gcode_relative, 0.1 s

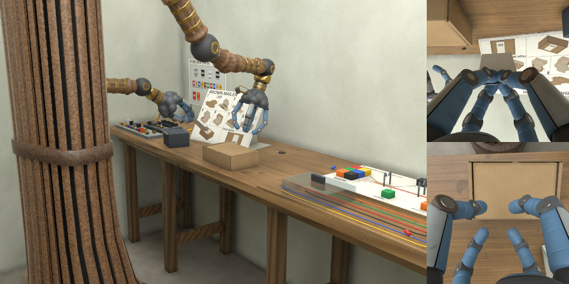R 660 -261 161, -35 14 -93, 87 42 -27, 56, tips 0 -38 179, 38 0 179, 0 38 178, -37 0 179. L 617 25 188, 75 -32 -57, -9 81 -58, 1, tips 0 10 178, 9 -1 178, -1 -10 178, -11 0 177. Base. Camera -1089 -1367 594, 78 58 -23, 59 -81 -1

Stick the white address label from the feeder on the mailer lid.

T1 G91 G1 X0.0 Y-0.3 Z-0.1 A0.0 B0.0 C0.0 S56.2
T2 G91 G1 X0.0 Y-20.5 Z0.2 A0.0 B0.0 C0.0 S0.0
